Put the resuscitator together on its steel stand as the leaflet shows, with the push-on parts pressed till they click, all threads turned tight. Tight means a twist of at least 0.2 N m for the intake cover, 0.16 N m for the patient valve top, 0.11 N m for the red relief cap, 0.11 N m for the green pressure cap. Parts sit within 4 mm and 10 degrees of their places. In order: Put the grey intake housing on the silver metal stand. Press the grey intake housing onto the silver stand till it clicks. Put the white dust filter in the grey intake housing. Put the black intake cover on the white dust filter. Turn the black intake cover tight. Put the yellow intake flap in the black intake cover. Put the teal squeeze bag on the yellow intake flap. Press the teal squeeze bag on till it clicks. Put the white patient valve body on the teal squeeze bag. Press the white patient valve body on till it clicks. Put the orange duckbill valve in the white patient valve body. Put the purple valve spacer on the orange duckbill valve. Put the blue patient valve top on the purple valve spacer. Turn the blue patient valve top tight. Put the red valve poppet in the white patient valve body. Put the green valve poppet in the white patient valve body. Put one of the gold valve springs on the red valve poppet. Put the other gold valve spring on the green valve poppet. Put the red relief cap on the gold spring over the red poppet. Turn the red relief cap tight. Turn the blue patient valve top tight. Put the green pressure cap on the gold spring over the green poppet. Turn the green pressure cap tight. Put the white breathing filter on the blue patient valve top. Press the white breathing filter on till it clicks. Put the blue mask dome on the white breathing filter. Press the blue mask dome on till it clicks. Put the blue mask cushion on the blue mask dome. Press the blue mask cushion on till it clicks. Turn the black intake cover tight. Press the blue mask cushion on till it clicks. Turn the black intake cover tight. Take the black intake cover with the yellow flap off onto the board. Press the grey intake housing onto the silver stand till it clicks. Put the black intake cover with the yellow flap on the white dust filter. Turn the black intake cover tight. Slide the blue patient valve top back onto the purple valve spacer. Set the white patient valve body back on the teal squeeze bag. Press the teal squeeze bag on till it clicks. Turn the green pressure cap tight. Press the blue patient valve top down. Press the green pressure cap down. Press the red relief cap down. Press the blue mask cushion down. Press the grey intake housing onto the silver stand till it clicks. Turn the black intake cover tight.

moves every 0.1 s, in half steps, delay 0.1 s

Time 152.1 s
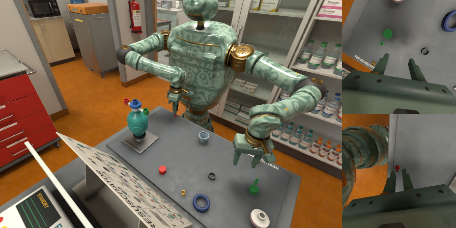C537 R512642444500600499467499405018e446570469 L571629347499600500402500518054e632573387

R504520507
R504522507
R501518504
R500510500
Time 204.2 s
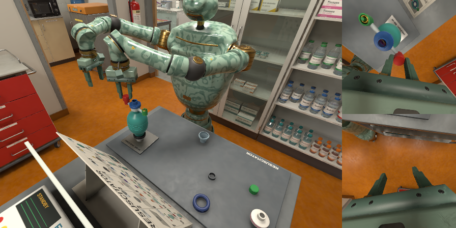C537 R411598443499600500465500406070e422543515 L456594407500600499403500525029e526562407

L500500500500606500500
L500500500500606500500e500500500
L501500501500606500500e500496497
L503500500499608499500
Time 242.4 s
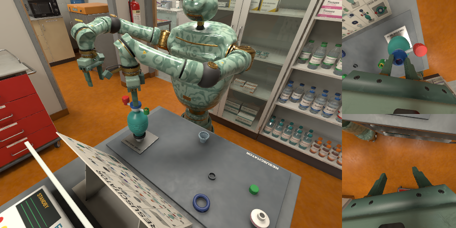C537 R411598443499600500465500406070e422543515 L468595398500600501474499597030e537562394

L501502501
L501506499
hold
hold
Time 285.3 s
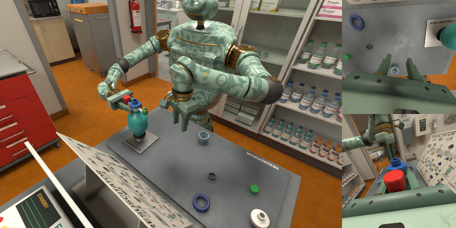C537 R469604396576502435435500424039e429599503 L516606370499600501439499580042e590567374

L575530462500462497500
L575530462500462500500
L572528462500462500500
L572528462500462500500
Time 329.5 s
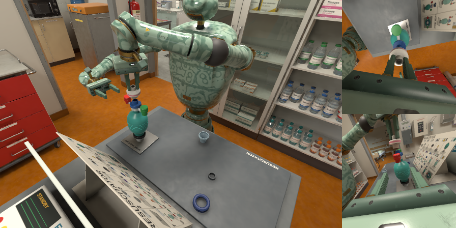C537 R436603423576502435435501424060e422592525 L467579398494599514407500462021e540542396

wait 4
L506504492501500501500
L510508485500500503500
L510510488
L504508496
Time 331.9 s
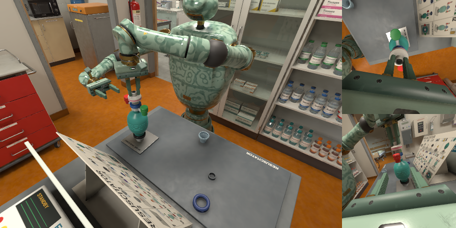C537 R437603423576502435435501424060e422592525 L468585397499600500407499462021e540543396

hold
L500498500500500500508
hold
hold
hold
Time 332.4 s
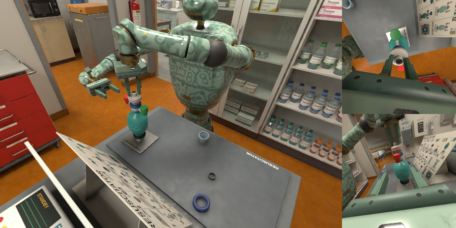C537 R436603423576502435435501424060e422592525 L468585397499600500407499462029e540543396

L501494501
L501486501
L501480501499500499500
L501480501
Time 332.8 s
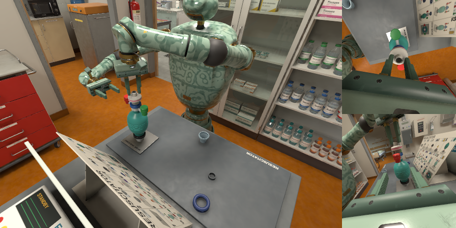C537 R437603423576502435435501424060e422592525 L468583397499600500407499462029e539542397

L501486501
hold
hold
L501498501501500499500
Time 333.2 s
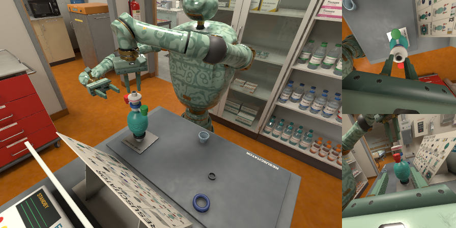C537 R437603423576502435435501424060e422592525 L468581397499600500407499462029e539541398

hold
hold
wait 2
L500500500500500500483
hold
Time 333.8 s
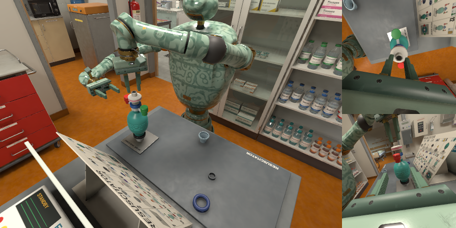C537 R437603423576502435435501424060e422592525 L468581398500600501407500462029e539541398

hold
hold
hold
L503502500499500501500
L503506500
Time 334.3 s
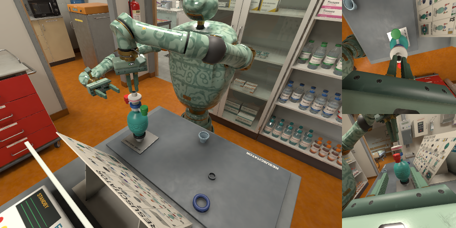C537 R436603423576502435435501424060e422592525 L468581397500600500407500462012e539541398

L501508501
L500506500
hold
hold
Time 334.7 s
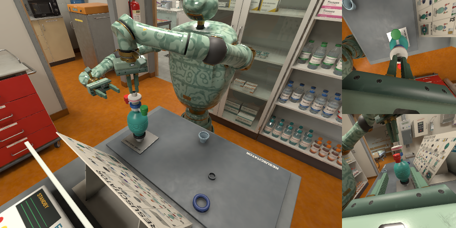C537 R437603423576502435435500424060e422592525 L468582397499600500407499462012e539542397

hold
L500510500
L499516499501500499500
L500522497e500506497
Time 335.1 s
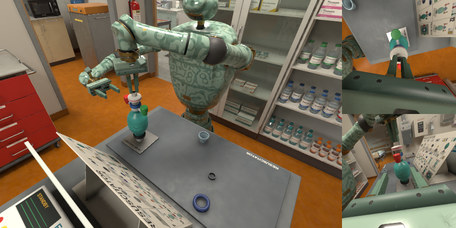C537 R437603423576502435435500424060e422592525 L468582397499600500407500462012e539542398

L497528497
L497528497
L497528497
hold
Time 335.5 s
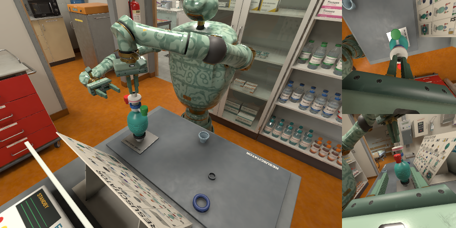C537 R437603424576502435435500424060e422593525 L467583397499600500407500462012e539542398

hold
L500522497
L500514500
L500508500
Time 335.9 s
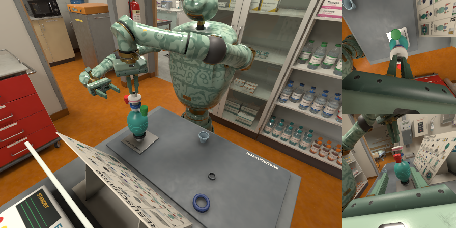C537 R437603423576502435435500424060e422593525 L468583397500600501407500462012e539542398

L500504500
hold
L501502501
hold
hold
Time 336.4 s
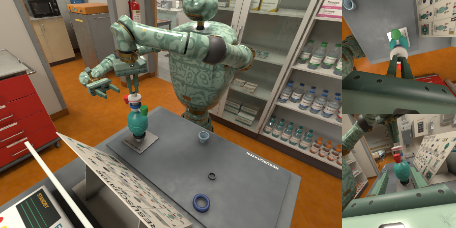C537 R437603423576502435435500424060e422593525 L468583397500600501407500462012e539541398

hold
hold
hold
hold
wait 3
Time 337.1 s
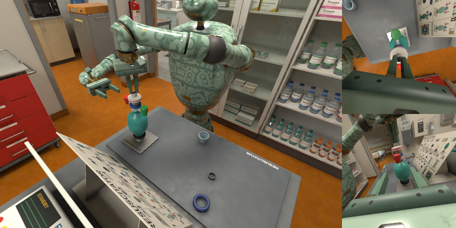C537 R437603423576502435435500424060e422593525 L468583397500600501407500462012e539541398

hold
hold
hold
hold
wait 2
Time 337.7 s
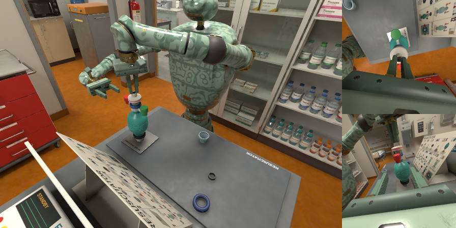C537 R437603423576502435435500424060e422593525 L468583397500600501407500462012e539541398

hold
hold
hold
hold
hold
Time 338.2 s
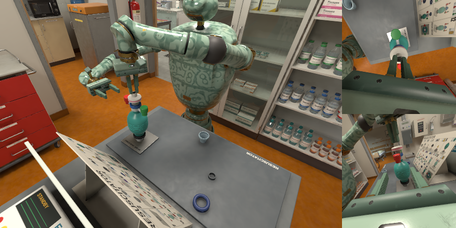C537 R437603423576502435435500424060e422593525 L468583397500600501407500462012e539541398

hold
hold
hold
hold
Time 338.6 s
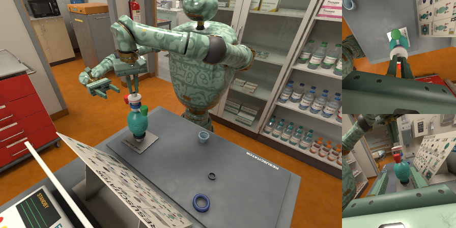C537 R437603423576502435435500424060e422593525 L468583397500600501407500462012e539541398

hold
hold
hold
hold
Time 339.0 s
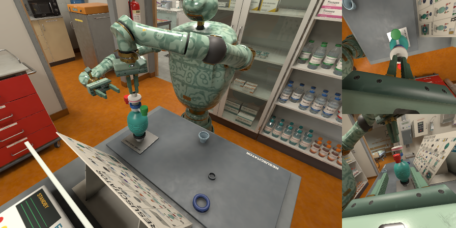C537 R437603423576502435435500424060e422593525 L468583397500600501407500462012e539541398

L500502500500500500540
L500498500500500500540
L500484500500498500540
L503466500499498501520
L516448502
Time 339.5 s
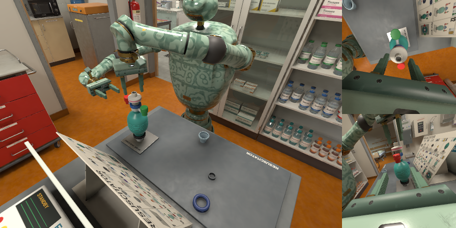C537 R436603423576502435435501424060e422593525 L467581397500600500408500461062e539540399

L534446501500498500500
L561482500
L582526499500496500500
L591556500500496500500
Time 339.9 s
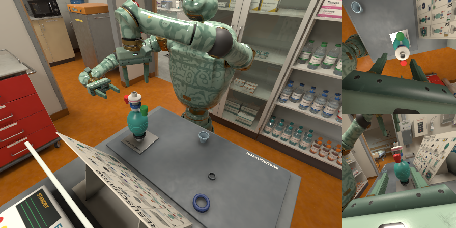C537 R436603423576502435435500424060e422593525 L476575397499600500408499460062e550536392

L589566501501496499500
L586570504501496499500
L585570502501496499500
L586570501501496499500
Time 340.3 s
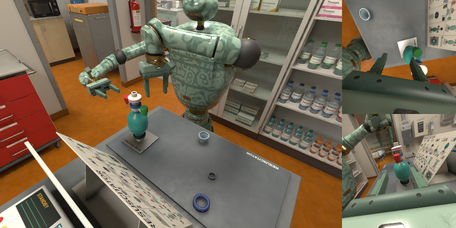C537 R436603423576502435435501424060e422593525 L494588397499600500410499457062e567543381

L588570502501496499500
L588568502500496500500
L585568502
L586570501501496499500
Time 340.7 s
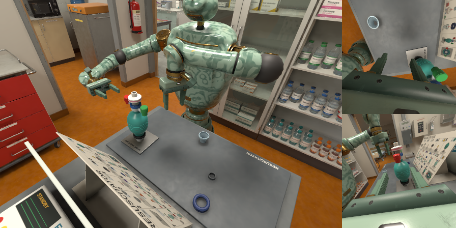C537 R437603423576502435435501424060e422593525 L512602397499600500411499455062e584552376

L586570501501496499500
L585568502499496499500
L585566502499496499500
L582566502
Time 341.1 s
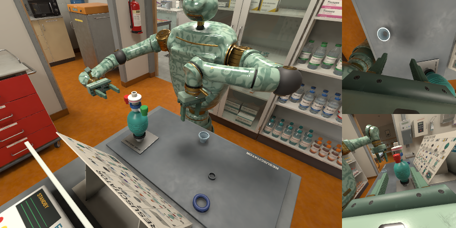C537 R437603423576502435435501424060e422593525 L530617397499600500412499453062e602561375

L575564501501498499500
L555562500500498500500
L534556501499498499500
L516544502
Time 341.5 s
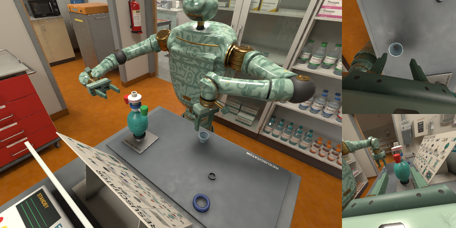C537 R437603423576502435435500424060e422593525 L543630397499600500413499451062e614569378

L506532500
L501518499
hold
L500498503
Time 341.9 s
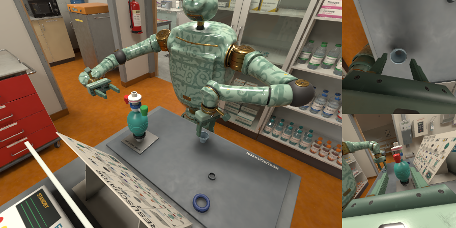C537 R437603423576502435435501424060e422593525 L544636397499600500413499451062e614571378

hold
hold
hold
hold
L501514501501498501500
